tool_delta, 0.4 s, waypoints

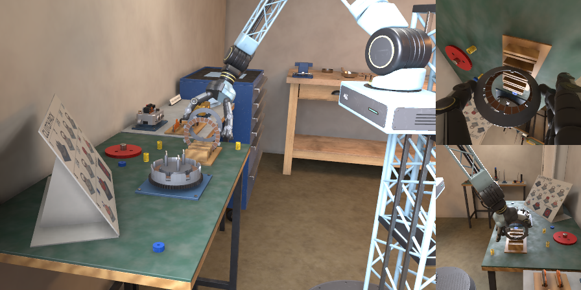R -32 388 1499, -40 83 -39, 92 36 -18, 127, tips 0 -77 176, 30 105 172, 0 74 178, -30 95 176. Base. Camera 1353, 1 30 95, 100 -3 0

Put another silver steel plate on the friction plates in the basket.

R443465424502499484485t500516502i500503499m500475501r500501500 B500500500
